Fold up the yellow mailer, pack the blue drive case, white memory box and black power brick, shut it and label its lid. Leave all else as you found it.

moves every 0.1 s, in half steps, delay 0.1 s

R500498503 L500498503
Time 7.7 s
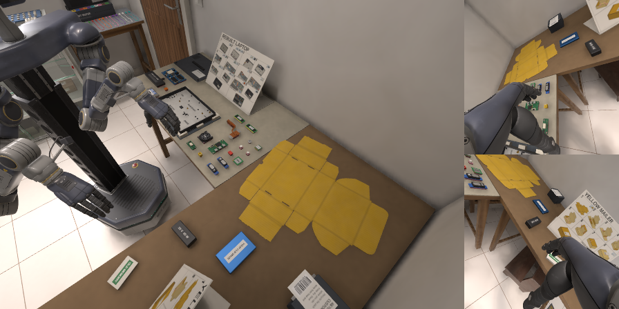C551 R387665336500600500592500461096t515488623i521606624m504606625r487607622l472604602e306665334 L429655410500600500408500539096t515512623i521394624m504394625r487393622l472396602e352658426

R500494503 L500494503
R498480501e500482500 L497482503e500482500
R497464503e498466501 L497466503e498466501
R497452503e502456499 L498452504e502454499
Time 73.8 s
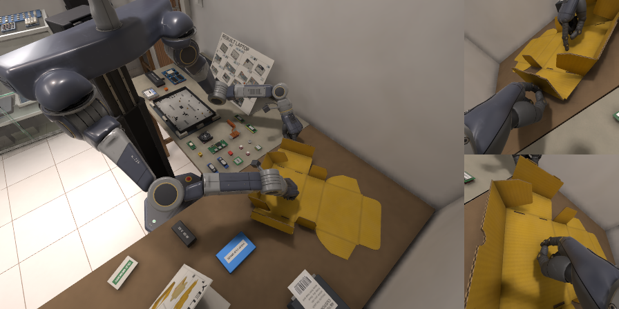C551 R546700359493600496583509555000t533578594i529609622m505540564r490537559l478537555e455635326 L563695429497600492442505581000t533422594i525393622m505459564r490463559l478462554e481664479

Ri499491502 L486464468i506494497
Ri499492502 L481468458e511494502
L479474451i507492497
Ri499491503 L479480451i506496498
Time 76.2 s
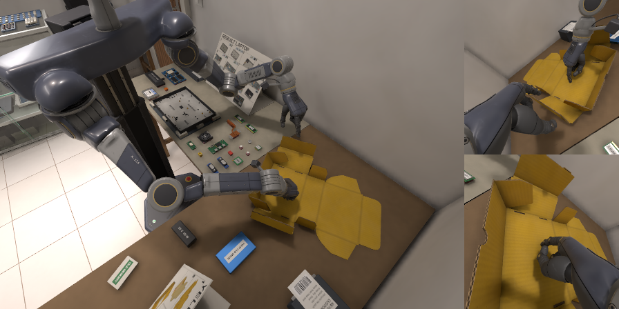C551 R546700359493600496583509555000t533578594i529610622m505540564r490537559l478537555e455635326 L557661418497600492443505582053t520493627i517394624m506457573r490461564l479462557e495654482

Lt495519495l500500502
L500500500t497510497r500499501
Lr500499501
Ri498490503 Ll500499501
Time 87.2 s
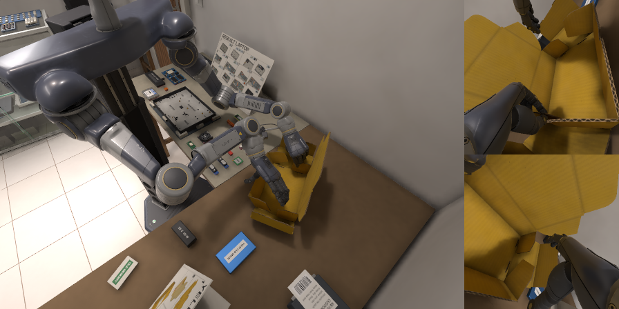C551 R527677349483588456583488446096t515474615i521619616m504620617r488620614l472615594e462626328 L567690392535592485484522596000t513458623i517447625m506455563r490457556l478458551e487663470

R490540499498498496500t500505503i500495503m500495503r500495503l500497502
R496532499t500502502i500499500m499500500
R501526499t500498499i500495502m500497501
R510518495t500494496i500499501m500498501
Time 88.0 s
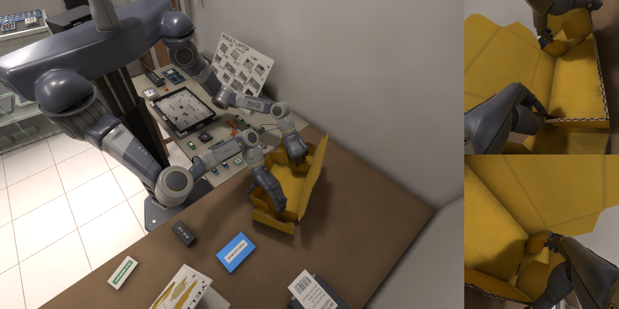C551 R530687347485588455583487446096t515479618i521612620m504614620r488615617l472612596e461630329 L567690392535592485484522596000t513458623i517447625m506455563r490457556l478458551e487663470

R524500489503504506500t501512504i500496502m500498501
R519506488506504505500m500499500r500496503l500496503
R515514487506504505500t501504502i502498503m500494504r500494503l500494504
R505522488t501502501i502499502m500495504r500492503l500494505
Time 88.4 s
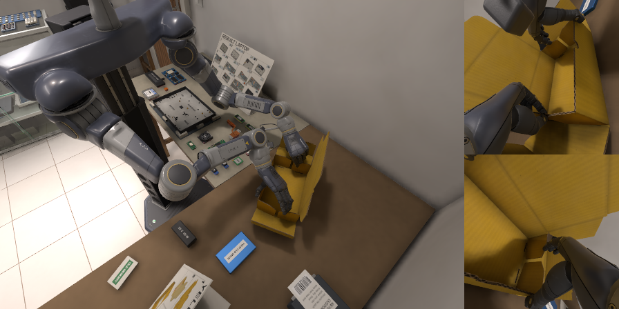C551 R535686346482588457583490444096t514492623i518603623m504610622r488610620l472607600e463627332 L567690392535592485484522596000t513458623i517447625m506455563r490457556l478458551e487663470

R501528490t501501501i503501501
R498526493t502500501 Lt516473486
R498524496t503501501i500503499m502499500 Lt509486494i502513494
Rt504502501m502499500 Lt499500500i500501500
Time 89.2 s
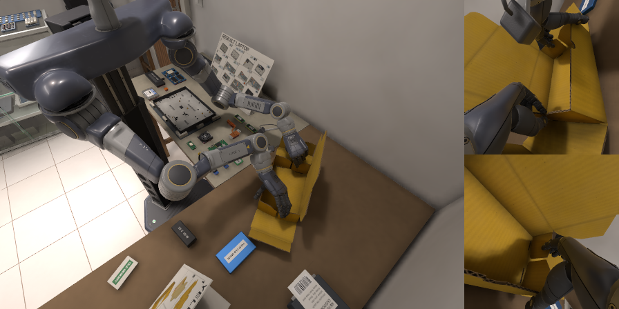C551 R535690345481589458583492444096t511486622i522605624m501609624r488603622l472602603e463629333 L567691392535593485484522596000t512461623i517445625m506455563r490457556l478458551e487663470

Rm503498500 Lt502512500i498488500m500503504r500503503l501503503
Lt501509501i498492500m500501507r500502506l500501504
Lm500500504r500501504l500501503
L497500500m500500503l501501506
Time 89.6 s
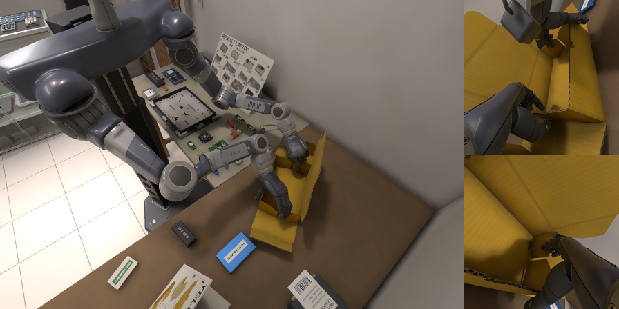C551 R535690345481589458582491444096t512486621i523605624m501610624r488603622l472602603e463629333 L567692392534593485484521596012t514473624i515434625m507457569r490460561l478460554e487663470

L494482500m500500502r500499504
L489452503
L488430508m500500502r500500502e513488515
L484422512m500500502r500500502
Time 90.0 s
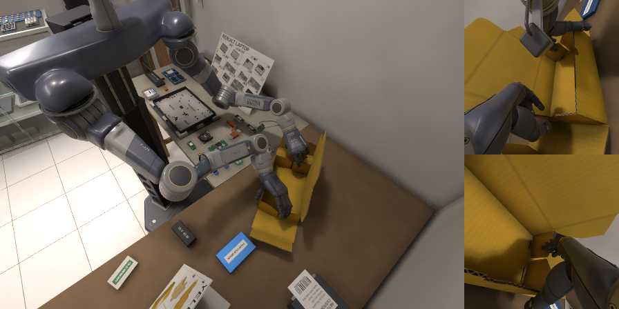C551 R535690345481589458582491444096t513486621i523605624m501610624r488603622l472602603e463629333 L565682393535593485484521596012t515473624i515434625m507457570r490459565l479461559e488662471

Rm503498501 L481418521m500500502r500501501
L480414533m500500502
L486422544500504503500
L498446552500510508500m499499502
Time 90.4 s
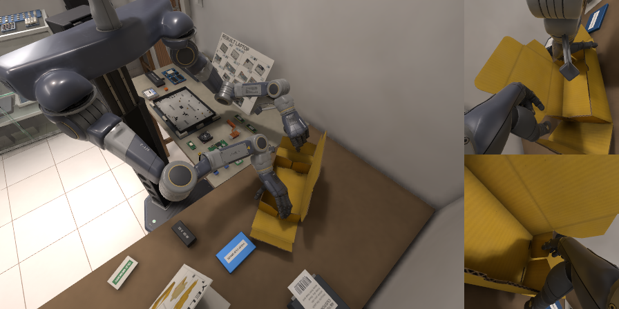C551 R535690345481589458582491444096t513486621i523606624m501610624r488603622l472602603e463629333 L562666399535593485484521596012t515473624i515434625m507457572r490460566l479461559e490660474

L509472555499516516500
L518492552500524521500
L525506547501528523500
L529516548501528523500
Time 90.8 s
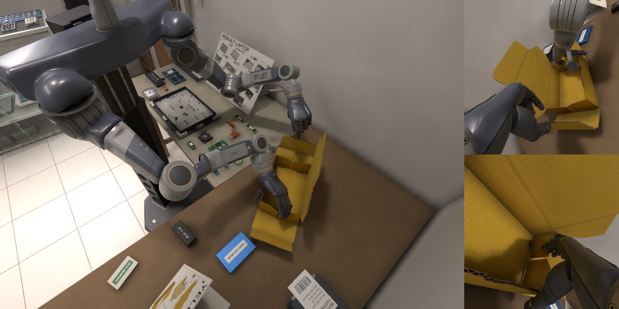C551 R535690345481589458582491444096t513486621i523606624m501610624r488603622l472602603e463629333 L564661410520596481496520598013t515473624i515434625m506457574r490460566l479461559e496654479

L532520551498528523500
L531520552498528523500
L523514540499522518500
L511506518
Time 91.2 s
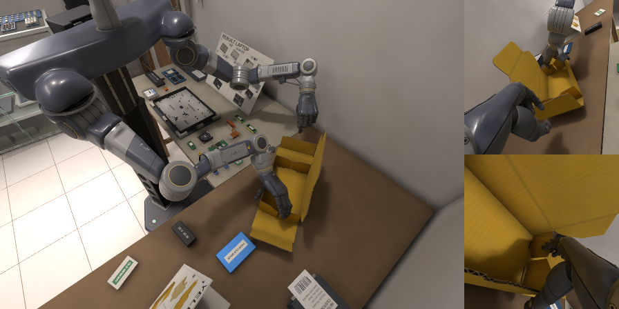C551 R535690345481589458582491444096t513486621i523606624m501610624r488603622l472602603e463629333 L570666422499598478513522597013t515473624i515434625m506457574r490460566l479461559e507644480

hold
hold
hold
hold
hold
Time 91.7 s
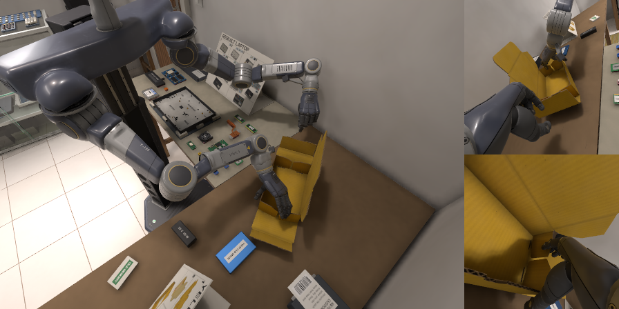C551 R535690345481589458582491444096t513486621i523606624m501611624r488603622l472602603e463629333 L571666423497598478514522596013t515473624i515434625m506457574r490460566l479461559e509641479

L496502499
hold
L499500499
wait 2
Lt500501500i500498501m500500501
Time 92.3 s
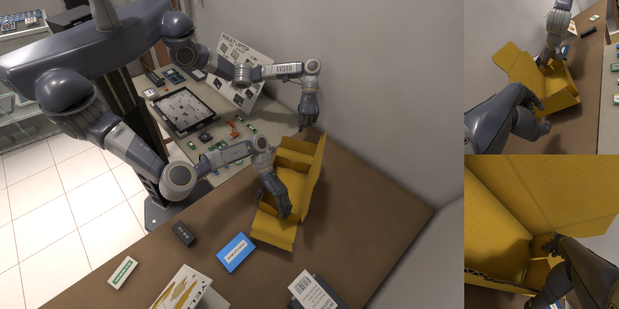C551 R535690345481589458582491444096t513486621i523606624m501611624r488603622l472602603e463629333 L570666423497598478514522596013t515473624i515434625m506457574r490460566l479461559e509641479

Lt500509502i500488503m500501510r500500503l500500501
Lt500523502i502475502m499489532r499498527l502504512
Lt500533499i505468498m498460547r496472551l499490538
Lt501529497i503477497m498440538r496447551l494459547
Lt501519497i504485497m499448518r498437527l491438530
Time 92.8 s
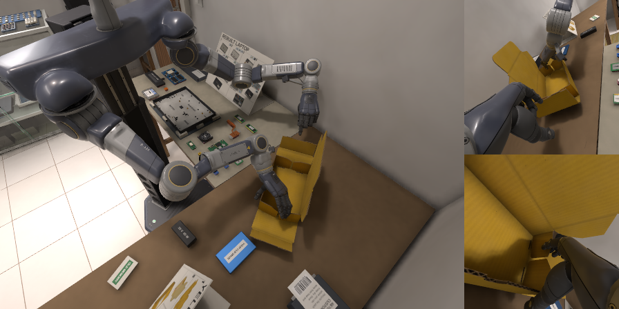C551 R535690345481589458582491444096t513486621i523606624m501611624r488603622l472602603e463629333 L570666423497598478514522596051t514493626i517409627m505446607r489458595l480465575e509641479

Lm500476502r501465507l494448506
Lm500490499r501484498l499473495
Lm500496500r500492499l500490496
L499502499t500492501i500508501m500509500r500505499l501512504
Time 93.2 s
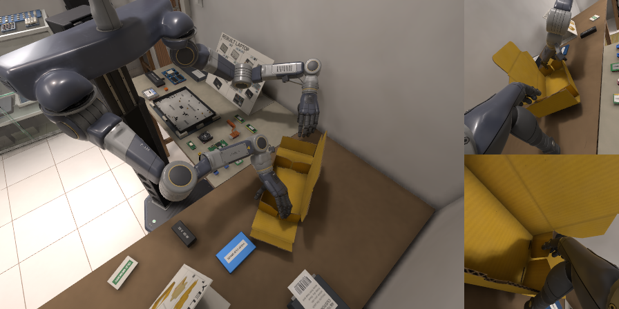C551 R535690345481589458582491444096t513486621i523606624m501611624r488603622l472602603e463629333 L570666423497598478514522596096t515512623i521394624m504397625r488400623l472401605e509641479

L496508499500498500500t500484501i500512501m500513500r500510499l500509504e497500506
L496514499500496500500t499485501i500513500m500512500l500510503
L499514499500494500500t499487500i500511500m500512500r500511500
L497514497t500497500i500502500m500502500r500507500l499498500
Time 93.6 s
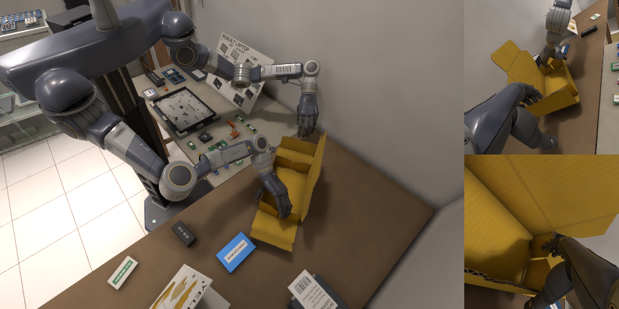C551 R535690345481589458582491444096t513486621i523606624m501611624r488603622l472602603e463629333 L570669423497598478512522597074t515497624i521408625m504407625r487407621l473414610e508643480

L496514499500496500500t501486500i500507501m500505500r500507500l499498499
L496514499500496500500t500499500i500501500m500501500l499498499
L497514500501496499500t500488499i500507500m500505500
L497514500501496499500t500503500i500501500m500503500r500501500l499497499
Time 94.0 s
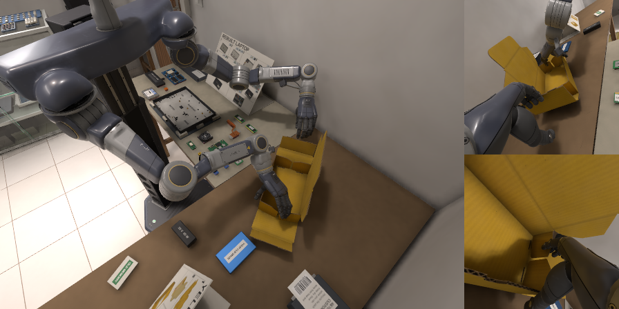C551 R535690345481589458582491444096t513486621i523606624m501611624r488603622l472602603e463629333 L570672423498597478510522597059t515488625i521414626m504413625r487414621l473416611e506644480

L496514499500496500500t500494500i500503500l499497498
L495516493500496500500t500498500
L494520483500498500500t500499500i500501500
L489518474499502501500t500505500i500499500l499496498
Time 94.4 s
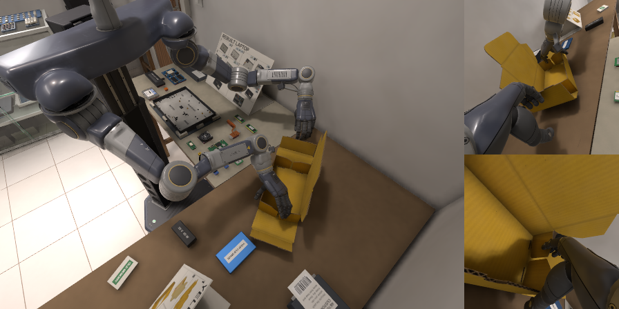C551 R535690345481589458582491444096t513486621i523606624m501611624r488603622l472602603e463629333 L569676422499598478507522597053t515484624i521417626m504416625r487415621l473417611e504647480

L486508465496504502500t500507500
L484500461494504500500
L483498460494504500500
L479500451492504500500t500502500i500499500m500499500r500499500
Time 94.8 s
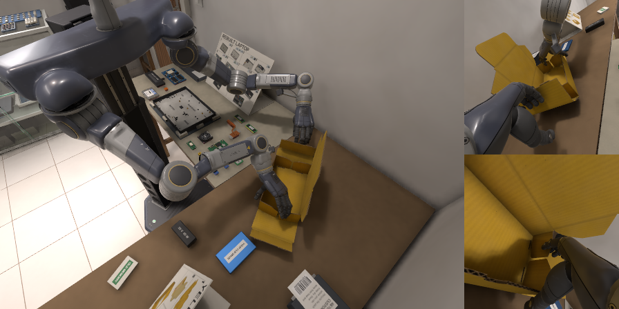C551 R535690345481589458582491444096t513486621i523606624m501611624r488603622l472602603e463629333 L567677416497597476509524597059t515490624i521416626m504416625r487415621l473417611e504649477

L475502439487502499500
L472504433485500502500t500501500i501499500e485522484
L473508437485498502500t500499500e484522485
L478514444487496502500i501500500m500501500r500501500e484520482
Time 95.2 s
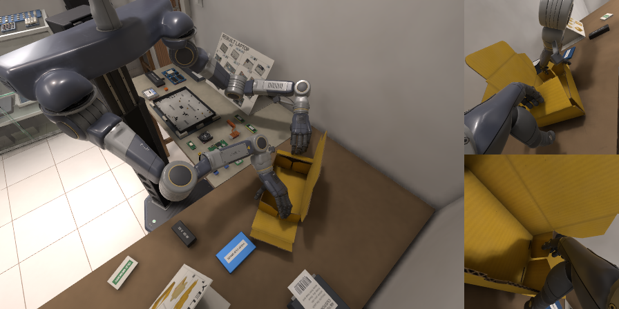C551 R535690345481589458582491444096t513486621i523606624m501611624r488603622l472602603e463629333 L562678403496594467510533594061t515491624i521416626m504415625r487415621l473417611e501653474

L482520454
L486524465500500500500t500497500i500501500r500504500l499500498
L489524476506502497500t500487499i499506500m500503500
L494520486514502497500t501479497i499511499m500505499r500504500l500502499
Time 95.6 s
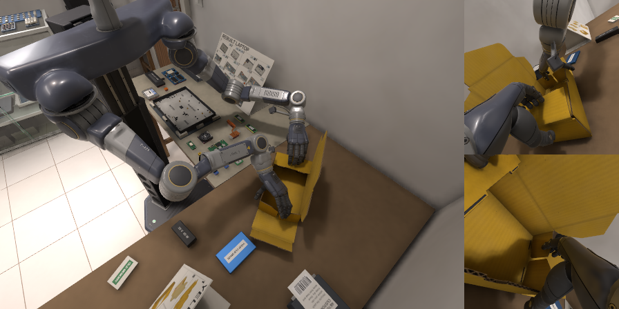C551 R535690345481589458582491444096t513486621i523606624m501611624r488603622l472602603e463629333 L558682393496592462508538592059t515490624i521416626m504416625r487416621l473416611e499656470

L497518492521502498500t502470494i499516498m500509499r500504500l500502499
L498518493527506497500t502473494i500513498
L498520490527514497500t502475494i500512498m500510499r500505500l500505500
L498520490522518496500i500511498m500510499r500509500l500508500
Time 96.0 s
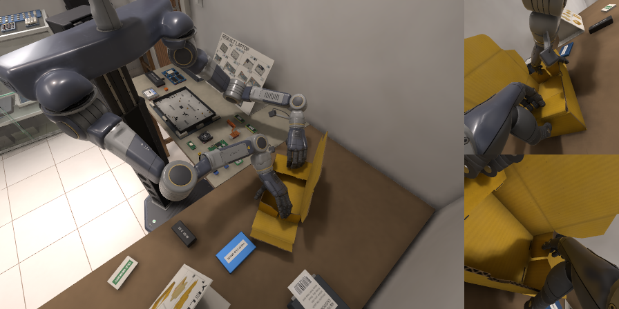C551 R535691345481589458582491444096t513486621i523607623m501611624r488603622l472602603e463629333 L558686392497597476511524596032t515473622i520429624m504423624r488421621l473419609e502654469

L497520494520518496500t501486497i500511498m500510499r500509500l500509500
L496520496518516498500t501484495i500510498
L496520496517516496500t501484495i500509498m500505499r500505500l500505500
L496520499515514495500t502481494i500508498r500504500l500504500
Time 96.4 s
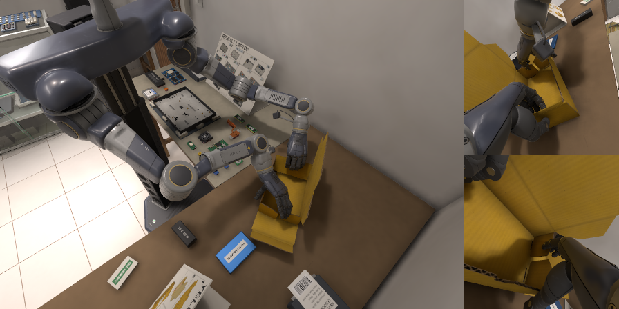C551 R535691345481589458582491444096t514486621i523607623m501611623r488603622l472602603e463629333 L558689392498600492524509597016t515466621i521437623m504434623r488430622l472428609e508648466

L497524503511508497500t502480493i500510497m500504499r500504500l500504500
L497528506506504500500m500504500r500503500l500503500
L497530506504502501500t502480492i500510498m500505500r500503500l500503500
L498528509r500504499
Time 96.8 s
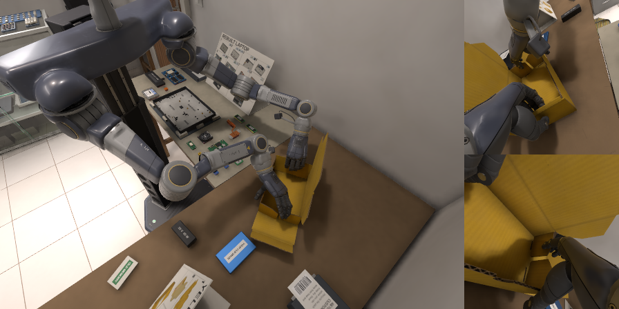C551 R535691345481589458582491444096t514486622i523607623m501611623r488603622l472602603e463629333 L559691393501600498530501595011t516463621i521438623m504436623r488434622l472433609e510646464

L499526510t503481493i499511497m501505499r500504499l500502500
L499524510
Lt503483493i499513496m500506498l500502500
hold
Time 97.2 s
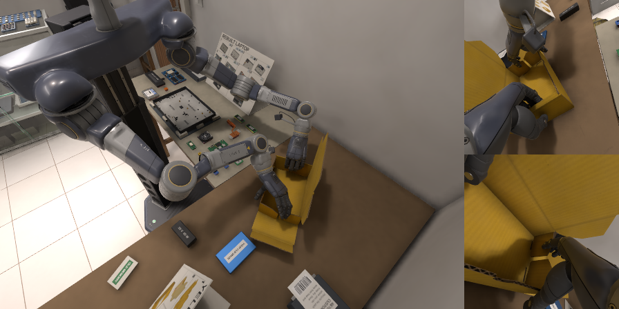C551 R535691345481589458582491444096t514486622i523607623m501611623r488603622l472602603e463629333 L559693394500600499531501595006t516459620i521438623m504436624r487436621l472435609e510646464

hold
hold
hold
R492482500
R485460505
